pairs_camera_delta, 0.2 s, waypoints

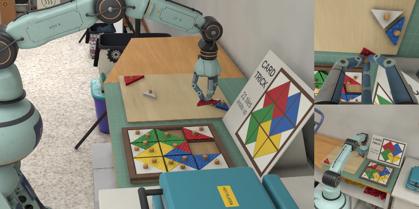R 174 -27 1866, -2 91 42, 95 15 -28, 8, tips 0 -12 146, 10 6 147, -9 6 146. Base. Camera 842, 2 -91 -42

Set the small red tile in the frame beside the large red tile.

position x=-50 y=+33 z=-76 rotation rx=+0.3 ry=-33.2 rz=-15.4 grip=-8 thumb thumb_x=+0 thumb_y=+15 thumb_z=-8 index index_x=-18 index_y=-11 index_z=-13 middle middle_x=+17 middle_y=-10 middle_z=-11 | base forward=+0 left=+0 turn_left=+0.0
